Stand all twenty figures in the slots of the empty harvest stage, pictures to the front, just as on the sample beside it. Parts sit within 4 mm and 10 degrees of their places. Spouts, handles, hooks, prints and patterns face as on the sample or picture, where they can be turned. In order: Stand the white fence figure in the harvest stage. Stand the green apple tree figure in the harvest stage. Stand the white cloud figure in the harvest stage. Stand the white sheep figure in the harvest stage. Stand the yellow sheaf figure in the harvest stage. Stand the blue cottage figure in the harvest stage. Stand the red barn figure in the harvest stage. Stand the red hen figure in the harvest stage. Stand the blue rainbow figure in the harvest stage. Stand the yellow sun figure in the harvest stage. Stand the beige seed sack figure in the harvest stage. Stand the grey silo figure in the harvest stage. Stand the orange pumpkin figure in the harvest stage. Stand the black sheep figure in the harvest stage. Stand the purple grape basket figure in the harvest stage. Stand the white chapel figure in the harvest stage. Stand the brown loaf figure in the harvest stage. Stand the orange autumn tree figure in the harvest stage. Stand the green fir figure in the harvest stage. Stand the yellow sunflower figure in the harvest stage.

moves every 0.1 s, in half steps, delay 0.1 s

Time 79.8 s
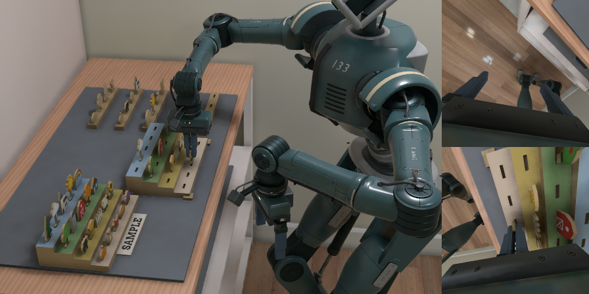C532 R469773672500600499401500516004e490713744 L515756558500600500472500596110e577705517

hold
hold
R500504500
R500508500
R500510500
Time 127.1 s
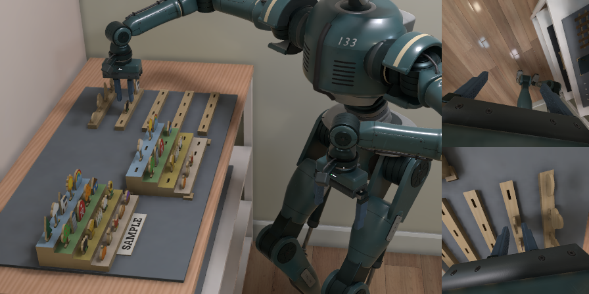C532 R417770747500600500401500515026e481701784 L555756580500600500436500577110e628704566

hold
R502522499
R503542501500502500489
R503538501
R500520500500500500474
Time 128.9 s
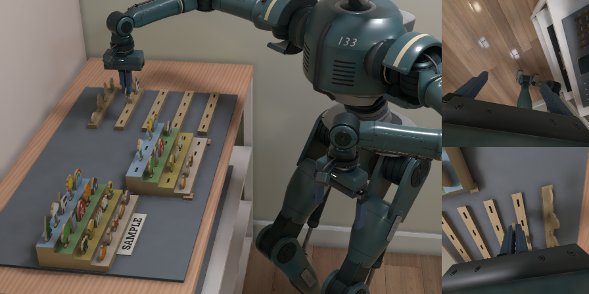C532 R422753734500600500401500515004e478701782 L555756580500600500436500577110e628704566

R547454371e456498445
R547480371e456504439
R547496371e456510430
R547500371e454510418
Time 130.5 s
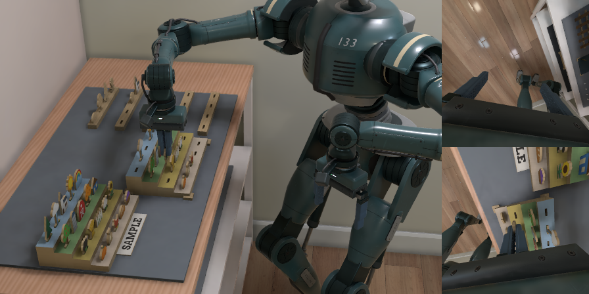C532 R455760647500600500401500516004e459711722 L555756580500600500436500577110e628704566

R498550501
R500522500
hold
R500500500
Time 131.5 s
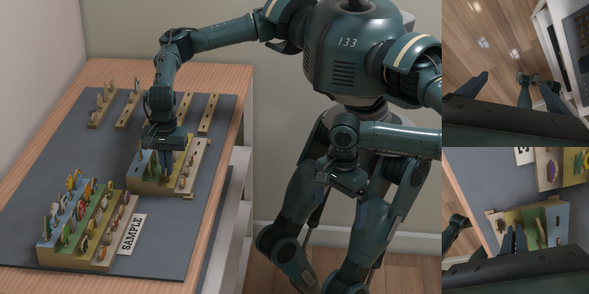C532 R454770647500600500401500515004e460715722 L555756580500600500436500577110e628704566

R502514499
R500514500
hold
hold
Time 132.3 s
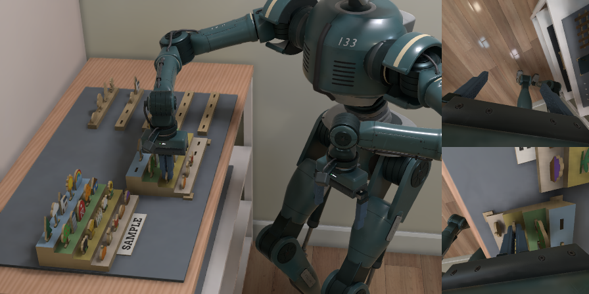C532 R454773647500600500401500515013e460716722 L555756580500600500436500577110e628704566

hold
R500488500
R500468500
R498440505500504500500
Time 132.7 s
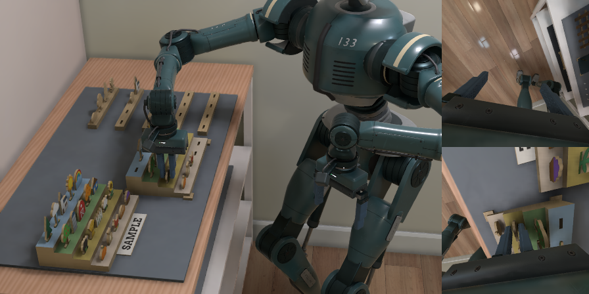C532 R454770647500600500401500515015e460715722 L555756580500600500436500577110e628704566

R495412513500512500500e492456511
R487404537500530500511
R478420570500554500500
R470452600502576499500
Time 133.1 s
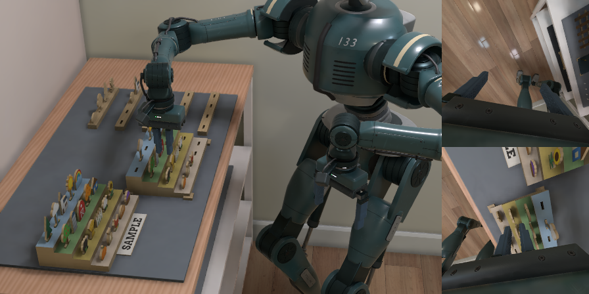C532 R451751658500600499410500543026e459707730 L555756580500600500436500577110e628704566

R464480619502592499500
R462496629502600499500
R463500631500602500500
R463500631500600500500
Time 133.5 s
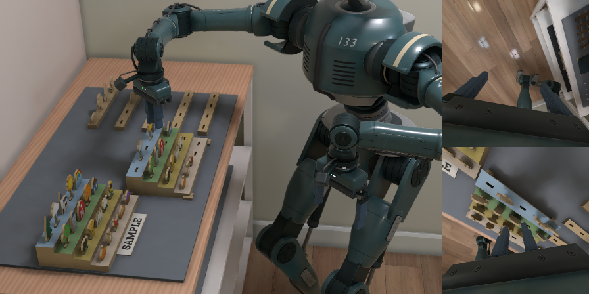C532 R444749681500600499453500588026e462706754 L555756580500600500436500577110e628704566

R460500630502600499500e543482604
R460500630502602499500
R462500629502602499500
R463502631502600499500
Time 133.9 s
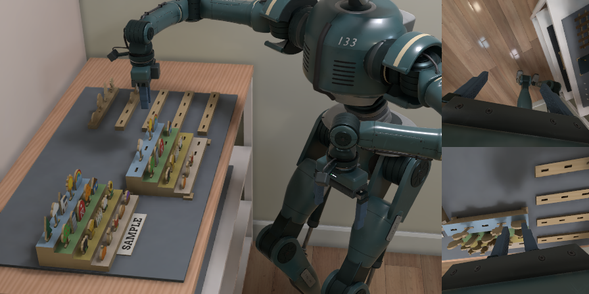C532 R436749709500600500526500597026e472702774 L555756580500600500436500577110e628704566

R460502630501600502500
R460500630501602502500
R462500629502602499500
R462512629500600500500
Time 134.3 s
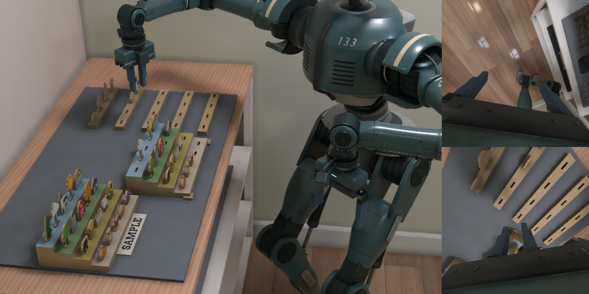C532 R427749737500600500585500553026e483699787 L555756580500600500436500577110e628704566

R462530629501598502500
R467556613503586501500
R474580585502568499500
R484580554500544500500
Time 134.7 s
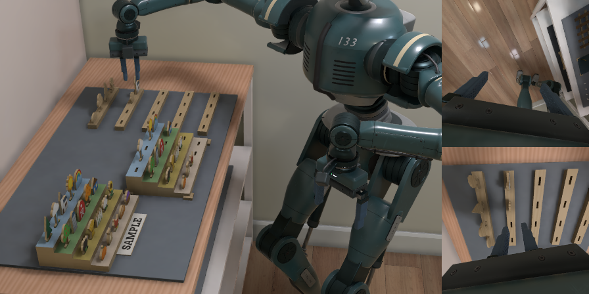C532 R421760760501600500600499493026e488697791 L555756580500600500436500577110e628704566

R492560526501520502500
R499534507
R500516500
hold
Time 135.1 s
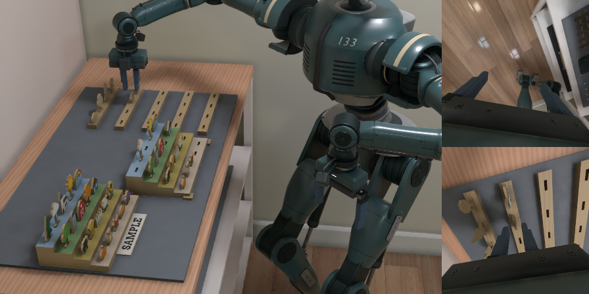C532 R419769764500600500599500484026e488697791 L555756580500600500436500577110e628704566

hold
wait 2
R500522500
R500542500500500500489
R498540501
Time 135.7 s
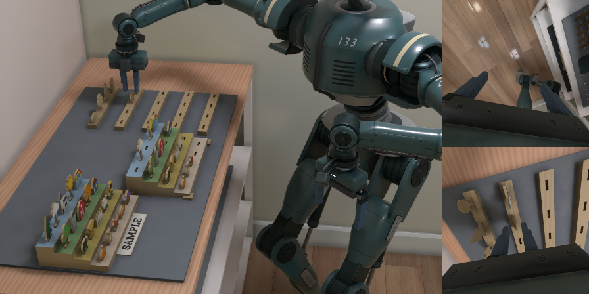C532 R420772764500600500599500485026e487698790 L555756580500600500436500577110e628704566

R498522501500500500474
hold
hold
R500500500
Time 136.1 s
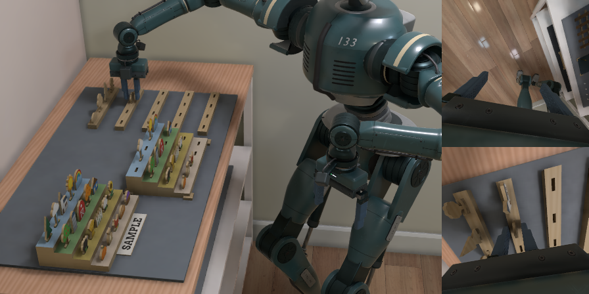C532 R419777764500600500599500485016e486699789 L555756580500600500436500577110e628704566

hold
hold
R500496500
R502478499
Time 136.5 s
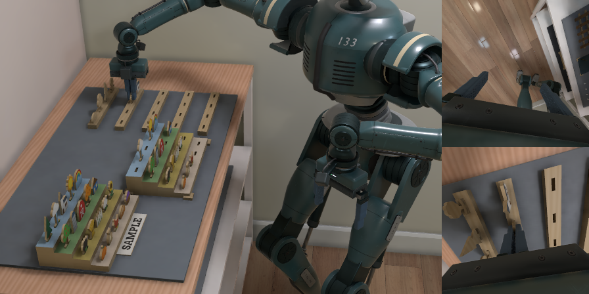C532 R419777764500600500599500485004e486699789 L555756580500600500436500577110e628704566

R502456495500494500500
R514424482500476500500
R528404467500454500500e522492518
R545412445500426500500e519498517
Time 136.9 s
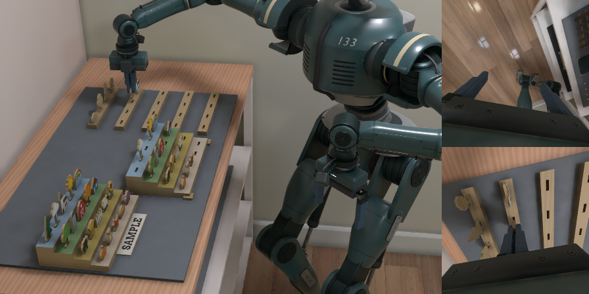C532 R421765761500600500600500496004e490697792 L555756580500600500436500577110e628704566

R559438428499402498500
R565468418499388498500
R569492416499384498500
R570500414499384498500
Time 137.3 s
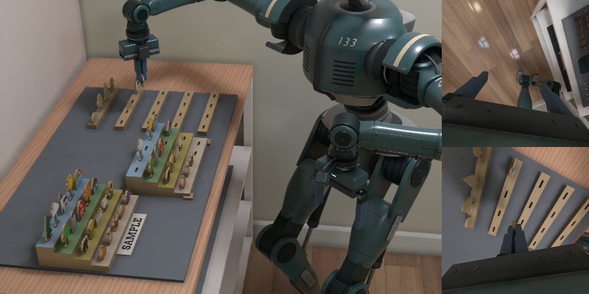C532 R434753746499600500578501563004e492696794 L555756580500600500436500577110e628704566

R570502414499384498500
R570502414499384498500
R569500416499384498500
R569500416499386498500
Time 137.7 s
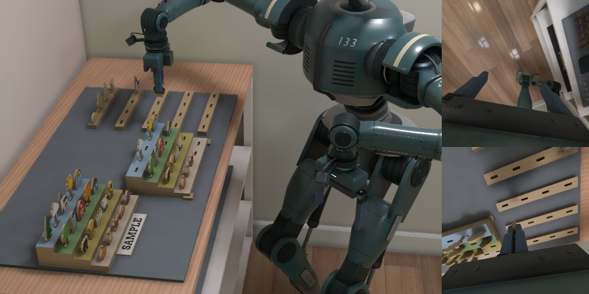C532 R449754728500600500503500600004e488697791 L555756580500600500436500577110e628704566

R569504416500386500500
R569520416500384500500
R567538417499386498500
R560566425499396498500e450530442
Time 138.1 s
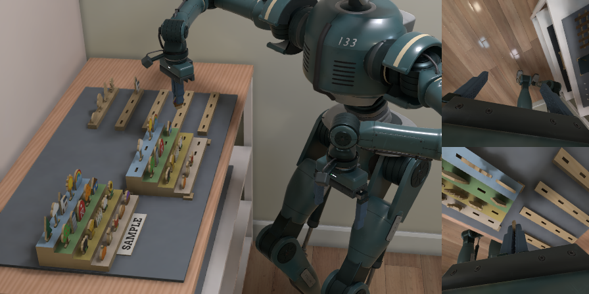C532 R465758708500600500420500560004e478702782 L555756580500600500436500577110e628704566

R551582436500410500500e456530445
R537570456498440501500
R520546477499468498500
R507524492499486498500
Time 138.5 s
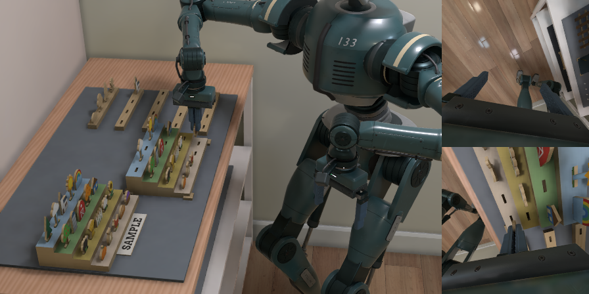C532 R473771698500600500402500519004e472707773 L555756580500600500436500577110e628704566

R501508497
hold
hold
R500500500
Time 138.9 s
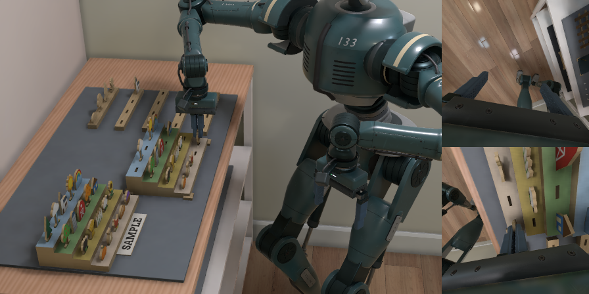C532 R473773698500600500401500515004e471708772 L555756580500600500436500577110e628704566

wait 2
R500502500
R500506500
R500510500
R500512500
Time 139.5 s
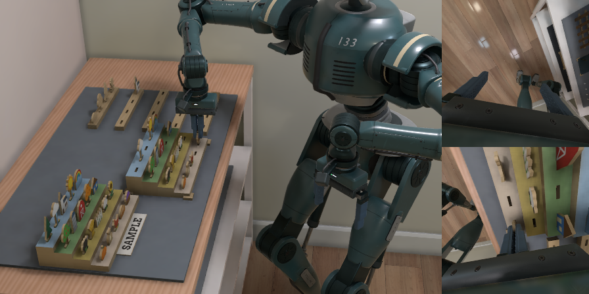C532 R473774698500600500401500515004e471708772 L555756580500600500436500577110e628704566

R498512501
R501512502
R501508502
R500504500
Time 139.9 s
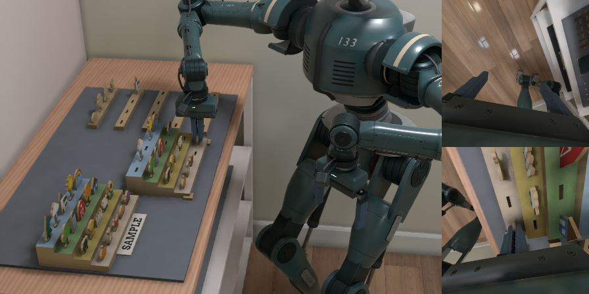C532 R473776698500600500401500515004e471709772 L555756580500600500436500577110e628704566

hold
hold
R500500500500500500512
hold
hold
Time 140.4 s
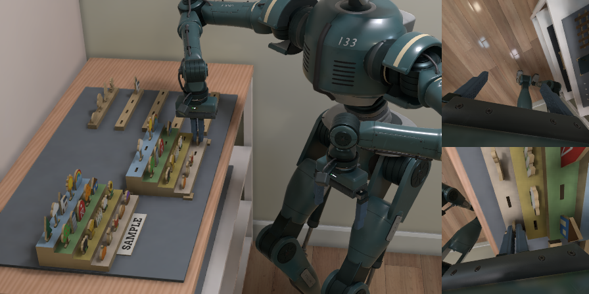C532 R473776698500600500401500515014e471709772 L555756580500600500436500577110e628704566

hold
R500496500
R500478500
R498456501
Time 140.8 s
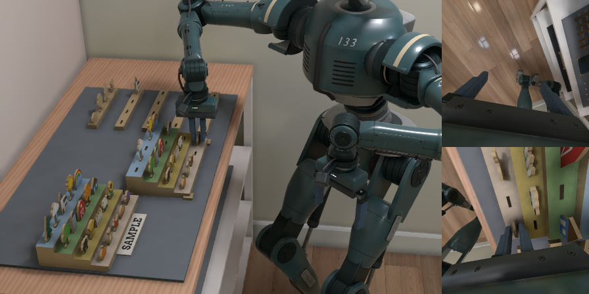C532 R473774698500600500401500515016e472708772 L555756580500600500436500577110e628704566

R495434509
R487424519500500500510
R470446548
R452476576
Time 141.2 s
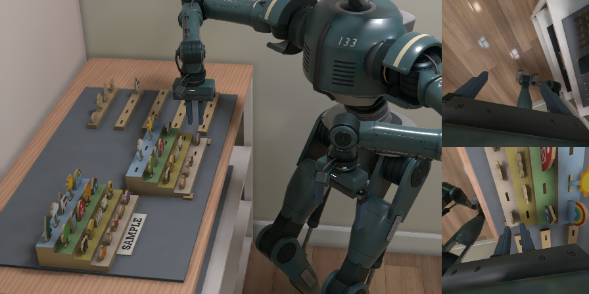C532 R470761703500600500401500515026e475703778 L555756580500600500436500577110e628704566

R439494600
R431500610
R429500616
R427500617
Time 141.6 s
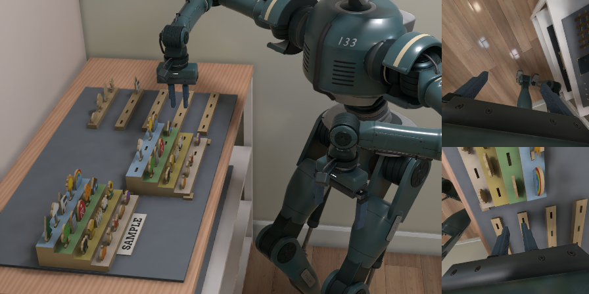C532 R456760725501600500401501515026e489697792 L555756580500600500436500577110e628704566

R427500617e549486534
R429502616
R428500614
R428500614
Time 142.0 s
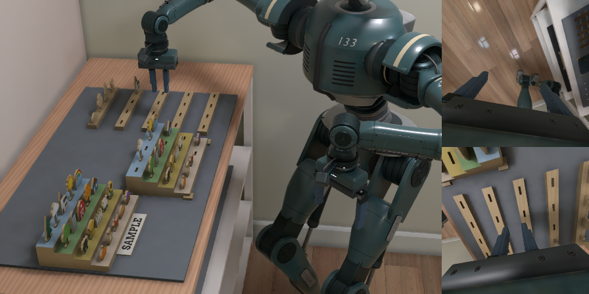C532 R441761750501600500401501515026e498694797 L555756580500600500436500577110e628704566

R428500614501500502500
R429500611
R440502597
R450502577
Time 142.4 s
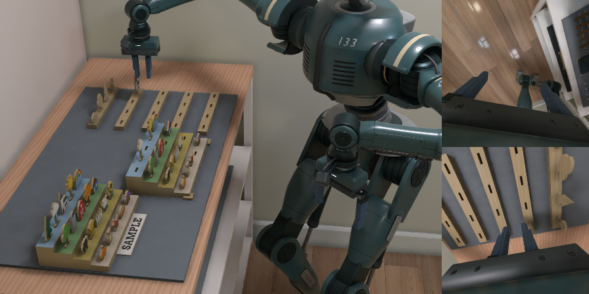C532 R426761773500600500401501516026e497694796 L555756580500600500436500577110e628704566

R469504546
R485508520
hold
hold
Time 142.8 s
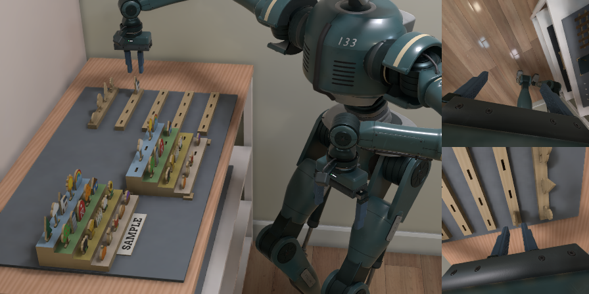C532 R422762780500600500401500515026e495695795 L555756580500600500436500577110e628704566

R499502498
hold
hold
hold
R500528500
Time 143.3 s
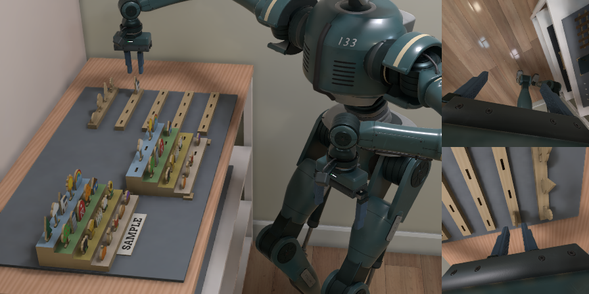C532 R422762780500600500401500516026e494695795 L555756580500600500436500577110e628704566

R500556500
R498566501
R500556500500500500490
R501538502
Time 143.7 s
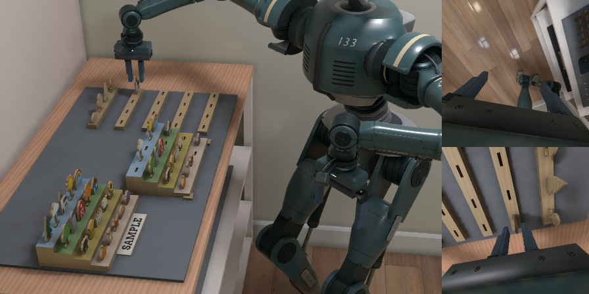C532 R422773780500600500401500515026e492696794 L555756580500600500436500577110e628704566

R500522500500500500475
hold
R500502500
hold
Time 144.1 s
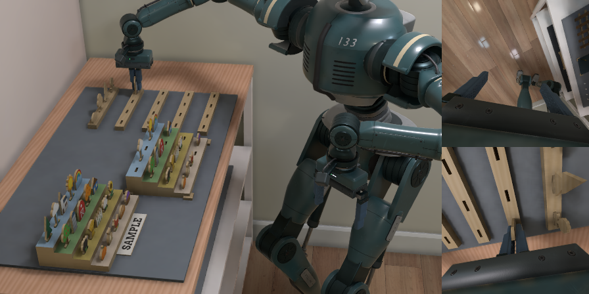C532 R422777780500600500401500516005e491696793 L555756580500600500436500577110e628704566

R500498500
R500480500
R501454493
R504422471e517498512
